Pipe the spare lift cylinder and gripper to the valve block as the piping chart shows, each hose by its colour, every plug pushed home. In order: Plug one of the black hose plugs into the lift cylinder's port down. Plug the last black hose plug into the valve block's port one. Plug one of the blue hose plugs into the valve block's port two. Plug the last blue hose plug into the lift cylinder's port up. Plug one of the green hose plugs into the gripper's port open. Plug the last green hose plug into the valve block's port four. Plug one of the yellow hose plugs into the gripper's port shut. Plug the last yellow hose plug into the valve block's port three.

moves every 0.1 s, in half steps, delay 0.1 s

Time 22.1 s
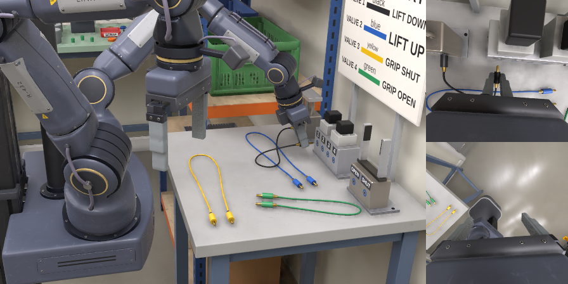C524 R489582436500600500459500409110e416534462 L563653598533594507522500402013e480555614

L508500501
L510500503
L511500505
L513498504
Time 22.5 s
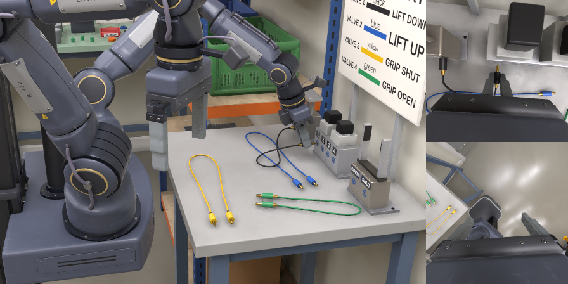C524 R489582436500600500459500409110e416534462 L565653598533594507522500402013e482556614

L515496504
L517498504
L519498505
L519498505
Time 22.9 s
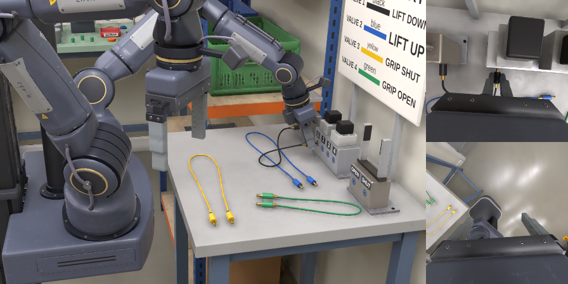C524 R488582436500600500459500409110e416534462 L568653599533594507522500403013e484559614

L519498505
hold
L510498503
hold
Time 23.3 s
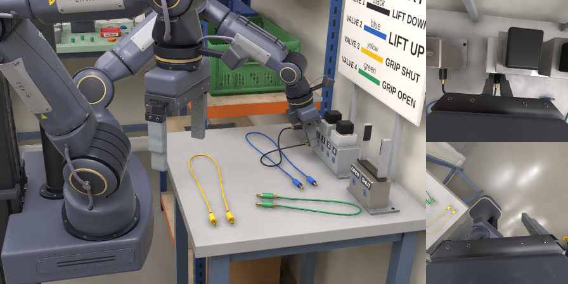C524 R488582436500600500459500409110e416534462 L569653599532595507522500402013e485560614

hold
L502498502
L494498499
hold
L494498499
